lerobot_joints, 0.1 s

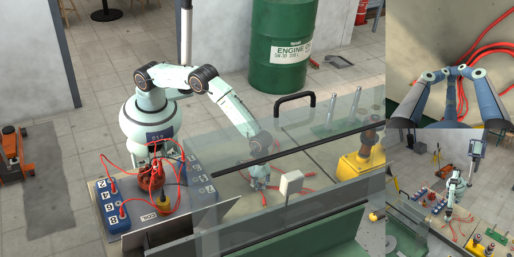R joints -25 59 62 -5 50 -82, 577 278 17, 4 1 -100, -34 94 0, 0, tips 0 -1 146, 7 5 141, -5 7 147. Torso joints 282. Base. Camera 1617 -423 1280, -74 29 -60, 38 92 -3
{"j1.pos": -24.8, "j2.pos": 58.5, "j3.pos": 62.5, "j4.pos": -4.6, "j5.pos": 50.1, "j6.pos": -82.3, "grip.pos": 0, "thumb_x.pos": 0.0, "thumb_y.pos": -0.8, "thumb_z.pos": 146.1, "index_x.pos": 6.8, "index_y.pos": 5.1, "index_z.pos": 141.2, "middle_x.pos": -4.6, "middle_y.pos": 7.3, "middle_z.pos": 147.5, "t1.pos": 281.8, "forward.pos": 0.0, "left.pos": 0.0, "turn_left.pos": 0.0}

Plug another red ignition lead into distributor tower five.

{"j1.pos": -24.3, "j2.pos": 55.9, "j3.pos": 68.7, "j4.pos": -5.0, "j5.pos": 47.5, "j6.pos": -84.4, "grip.pos": 22, "thumb_x.pos": 0.0, "thumb_y.pos": 25.0, "thumb_z.pos": 127.4, "index_x.pos": -13.3, "index_y.pos": -7.1, "index_z.pos": 125.4, "middle_x.pos": 27.7, "middle_y.pos": -15.7, "middle_z.pos": 116.9, "t1.pos": 281.6, "forward.pos": 0.0, "left.pos": 0.0, "turn_left.pos": 0.0}
